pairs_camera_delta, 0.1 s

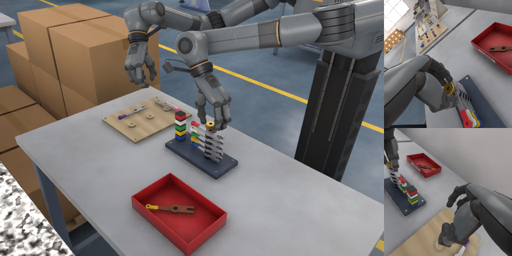R -140 -143 1055, 31 83 47, -37 56 -74, 22, tips 17 20 107, 26 73 109, 6 44 75, -13 40 67. L 51 -13 911, -4 84 54, -69 -42 60, 34, tips 17 -22 123, 26 -72 124, 6 -72 125, -13 -40 67. Base. Camera 619, 2 -84 -55

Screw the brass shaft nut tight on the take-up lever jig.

R: position x=+0 y=+0 z=+0 grip=+1 thumb thumb_x=+0 thumb_y=+0 thumb_z=+0 index index_x=+0 index_y=+0 index_z=+0 middle middle_x=+0 middle_y=+0 middle_z=+0 ring ring_x=+0 ring_y=+0 ring_z=+0 | L: position x=+1 y=+1 z=+1 rotation rx=+0.2 ry=-11.0 rz=-7.8 grip=+1 thumb thumb_x=+0 thumb_y=+0 thumb_z=+0 index index_x=+0 index_y=+0 index_z=+0 middle middle_x=+0 middle_y=+0 middle_z=+0 ring ring_x=+0 ring_y=+0 ring_z=-1 | base forward=+0 left=+0 turn_left=+0.0
